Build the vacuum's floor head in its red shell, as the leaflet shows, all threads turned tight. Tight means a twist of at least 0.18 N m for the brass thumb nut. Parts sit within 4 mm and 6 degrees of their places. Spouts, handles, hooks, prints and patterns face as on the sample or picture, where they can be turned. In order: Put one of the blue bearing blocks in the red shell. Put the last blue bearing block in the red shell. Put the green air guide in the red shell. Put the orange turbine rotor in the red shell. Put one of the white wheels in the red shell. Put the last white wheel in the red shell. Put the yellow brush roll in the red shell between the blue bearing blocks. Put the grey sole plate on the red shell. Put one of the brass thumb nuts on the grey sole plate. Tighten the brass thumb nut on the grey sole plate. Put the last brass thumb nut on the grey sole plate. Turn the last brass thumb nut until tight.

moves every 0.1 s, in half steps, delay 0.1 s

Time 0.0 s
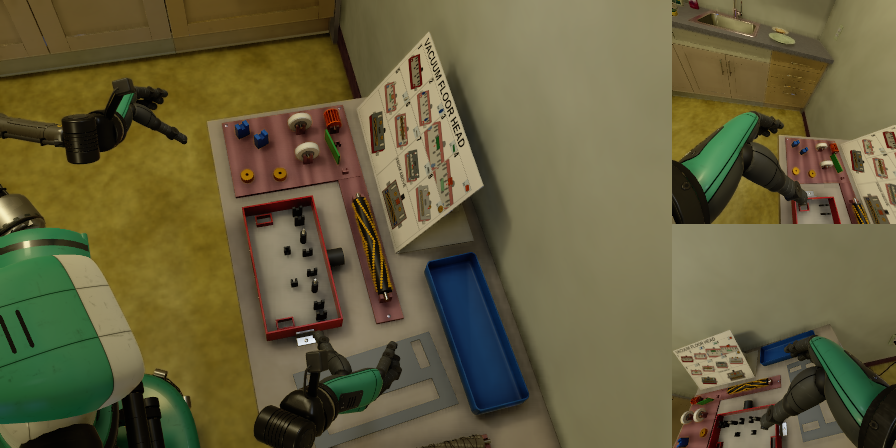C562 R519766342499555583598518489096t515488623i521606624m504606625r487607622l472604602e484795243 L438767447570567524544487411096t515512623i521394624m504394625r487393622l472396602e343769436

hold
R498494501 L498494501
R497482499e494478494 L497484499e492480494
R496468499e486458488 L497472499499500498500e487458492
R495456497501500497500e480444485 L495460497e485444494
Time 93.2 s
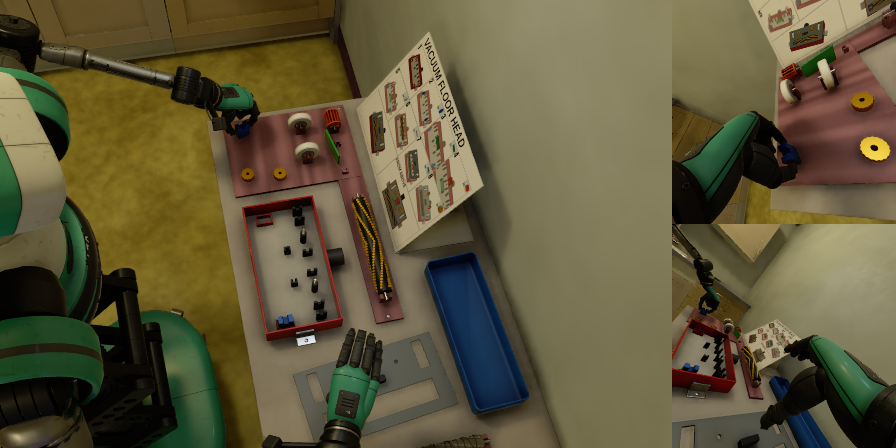C562 R519804345514577563517436575096t515488623i521606624m504606625r487607622l472604602e432789271 L461843496500600500415500447017t515475624i515430625m506457574r490460566l479461560e361765484

Lt500496500i500504500
Lt500497499i500503499
Lt500493498i501507498m500500498r500500498l500500498
Lt501489497i502511497m500500497r500500497
Ll501500497
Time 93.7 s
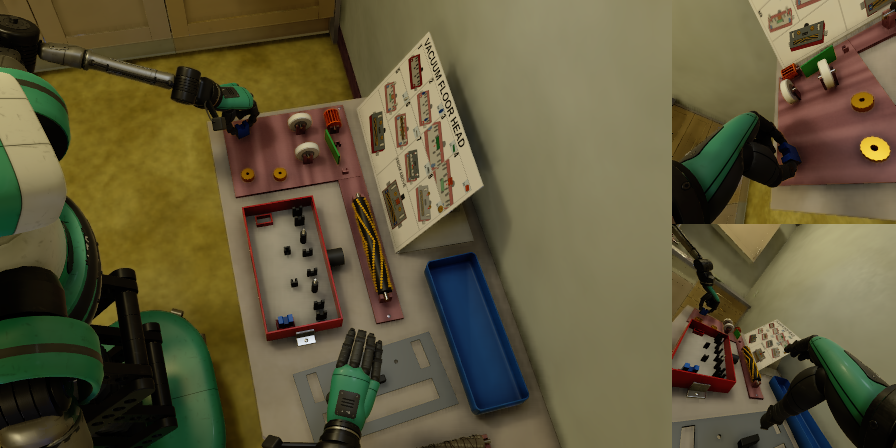C562 R519804345514577563517436575096t515488623i521606624m504606625r487607622l472604602e432789271 L461843496500600500415500447013t515473624i515432625m506456573r490460564l479460558e361765484

Lm500500497r500500497
Lm500500497r500500497l501500498
Lm500500497l500500498
Lm500500497r500500497l500500498
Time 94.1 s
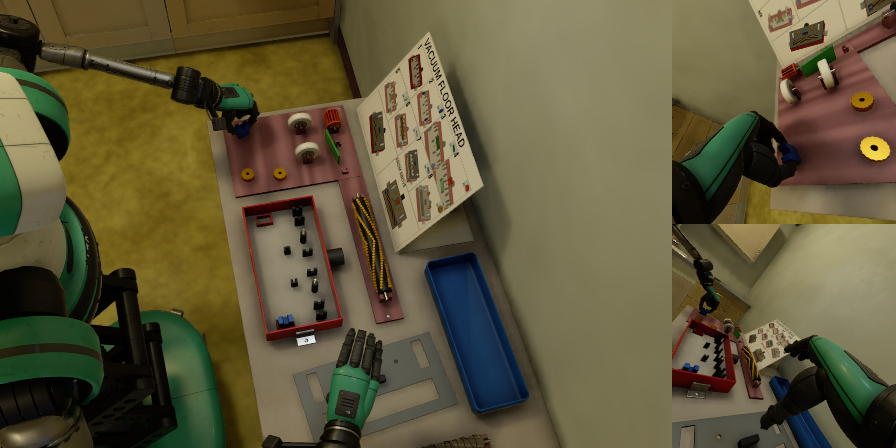C562 R519804345514577563517436575096t515488623i521606624m504606625r487607622l472604602e432789271 L461843496500600500415500447013t515472624i516433625m507456569r490460562l479460556e361765484

hold
Lm500500497r500499497l500499498
hold
L500498500m500500497r500499498l500499498
L500494500
L500488500m500499498r499499498l500499498
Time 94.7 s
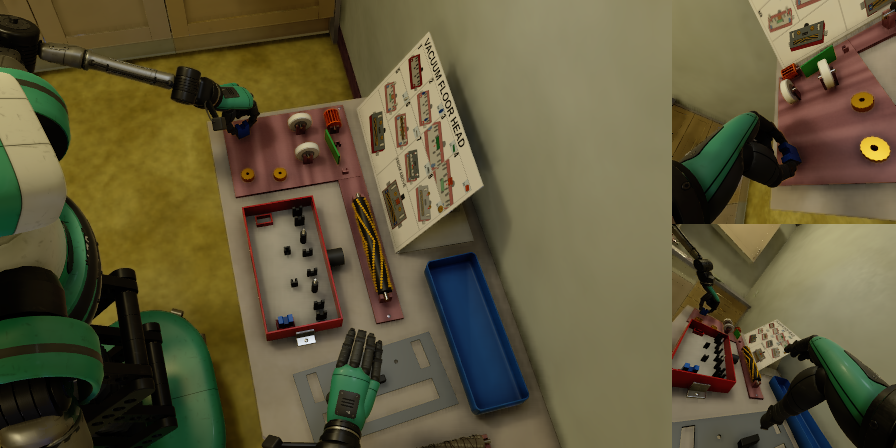C562 R519804345514577563517436575096t515488623i521606624m504606625r487607622l472604602e432789271 L461843496500600500415500447013t515472624i516433625m507456565r490459558l479459553e361765484

L500480500
L500470500
L498454501501502502500r500498499
L499436496501504504500
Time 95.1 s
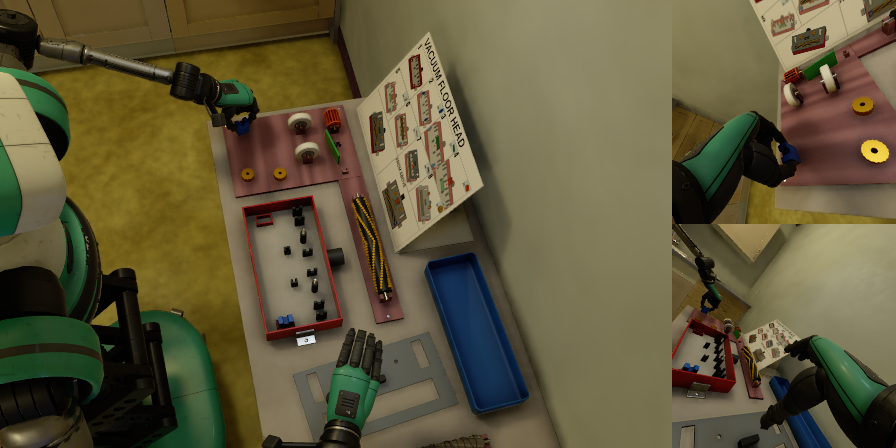C562 R519804345514577563517436575096t515488623i521606624m504606625r487607622l472604602e432789271 L462839496500600500415500447013t515472624i516433625m507455563r490458556l478458551e360762485

L505418482503508503500
L509414463504510505500e506444519
L513438443502510506500e521450518
L518466433501508504500e532476513
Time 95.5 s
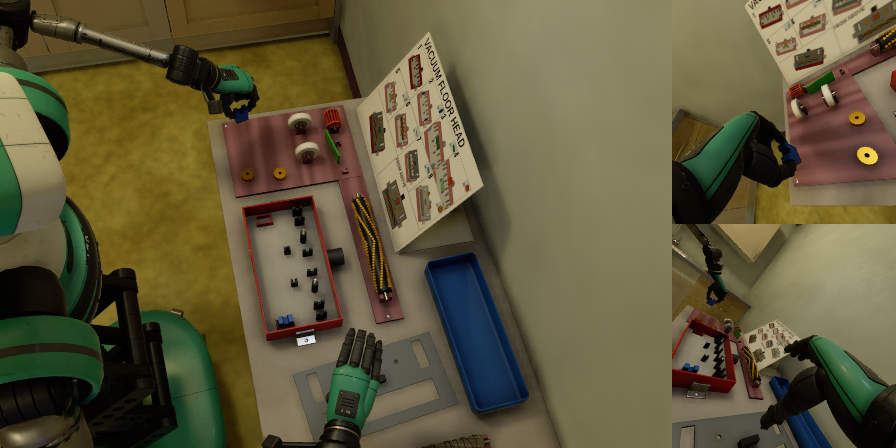C562 R519804345514577563517436575096t515488623i521606624m504606625r487607622l472604602e432789271 L462823492498600502413499451013t515472624i516433625m507455563r490457556l478458551e360751489

L519480429503508503500e522534497
L522490413503508503500e523588482
L526496395502510506500e539610470
L531498389502512506500
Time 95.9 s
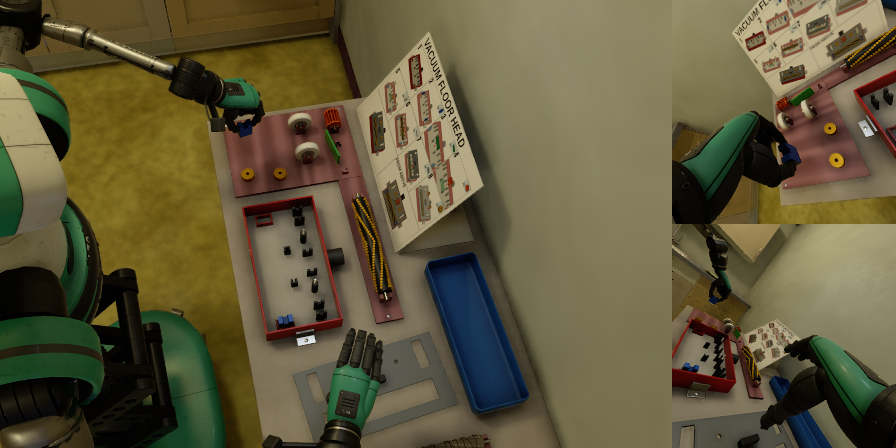C562 R519804345514577563517436575096t515488623i521606624m504606625r487607622l472604602e432789271 L466818476495600504410497456013t515472624i516433625m507455563r490457556l478458551e366756489

L531500389503512503500
L529506389503510503500
L527518396504510505500
L524544412504512505500
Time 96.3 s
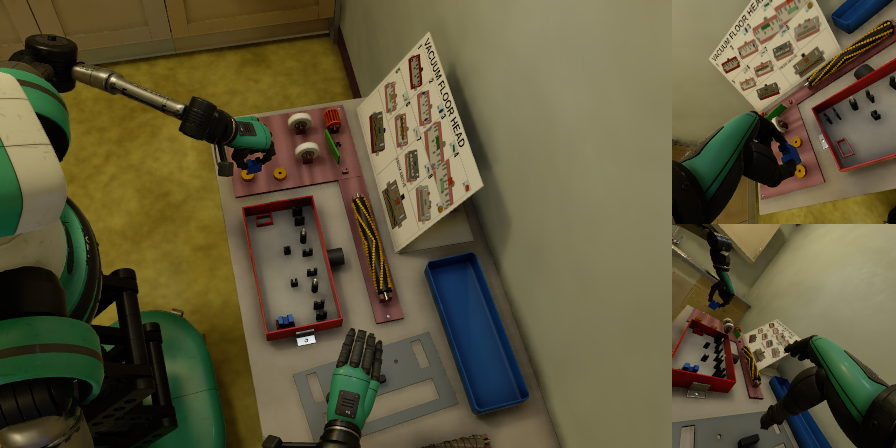C562 R519804345514577562517436575096t515488623i521606624m504606625r487607622l472604602e432789271 L473818452492599507407495464013t515472624i516433625m507455563r490457556l478458551e379777480

L519568435503512503500
L510572465503510503500t502489498
L503564489503510503500
L500548500503508503500
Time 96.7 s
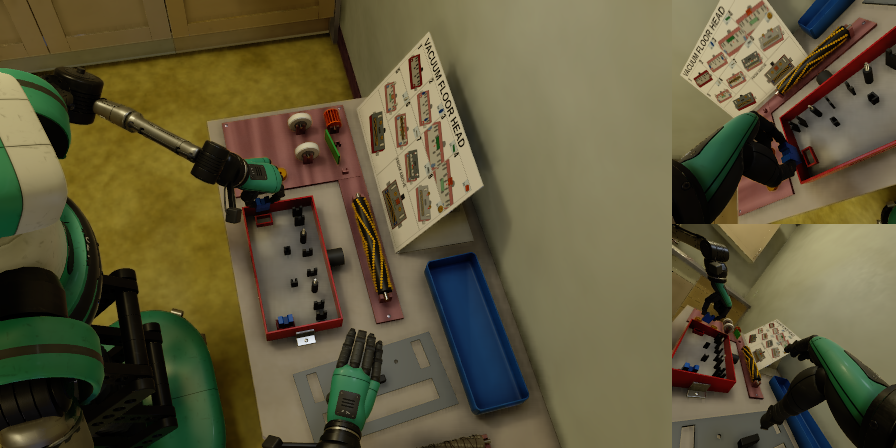C562 R519804345514577563517436575096t515488623i521606624m504606625r487607622l472604602e432789271 L477830438489599511404493471013t515472624i516433625m507455563r490457556l478458551e386787471

L498532501503506501500
hold
L500504500
hold
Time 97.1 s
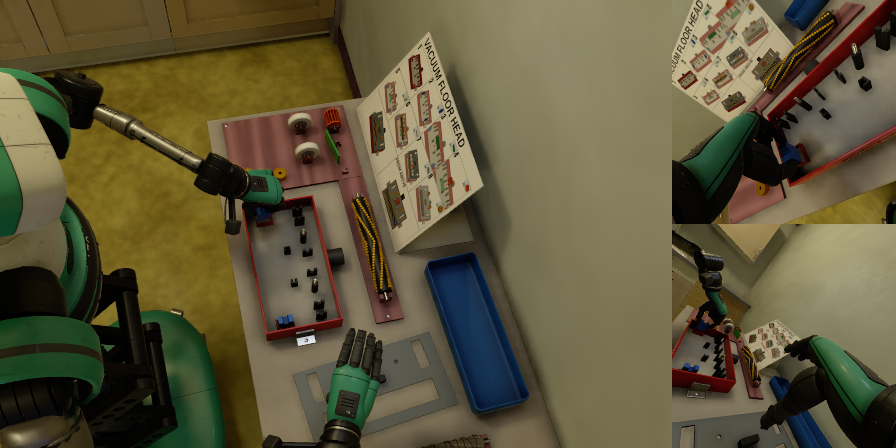C562 R519804345514577563517436575096t515488623i521606624m504606625r487607622l472604602e432789271 L476838438488598514403492476013t516472625i516433625m507455563r490457556l478458551e386788470

hold
L501500502501502502500
L503504501499504503500
L503506501499504503500
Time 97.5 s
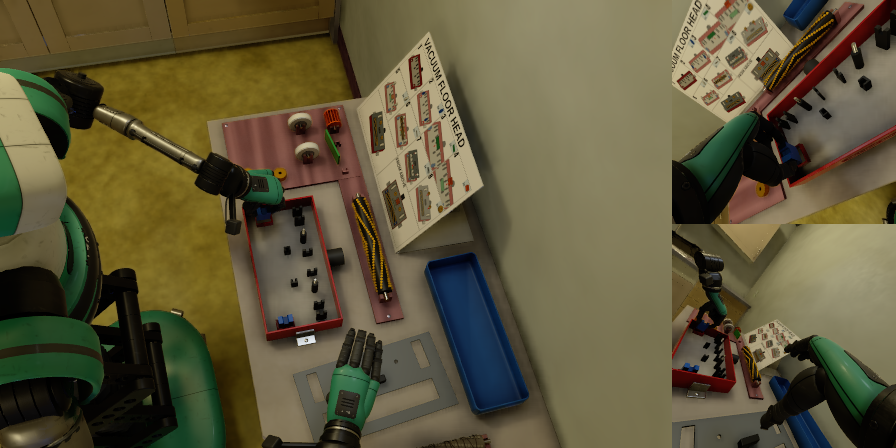C562 R519804345514577563517436575096t515488623i521606624m504606625r487607622l472604602e432789271 L476838438488598514403491477013t516472625i516433625m507455563r490457556l478458551e386788470

L501506502
L500506500
L500508500
L503504497
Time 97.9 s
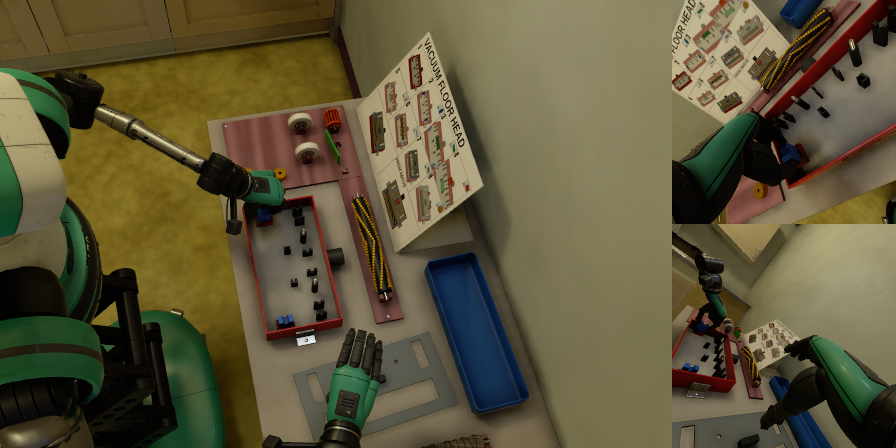C562 R519804345514577563517436575096t515488623i521606624m504606625r487607622l472604602e432789271 L477840438487598514403490478013t516472625i516433625m507455563r490457556l478458551e386788470

L505502496499500498500
L503500501494500494500
L497502505486500488500
L494502508482502485500
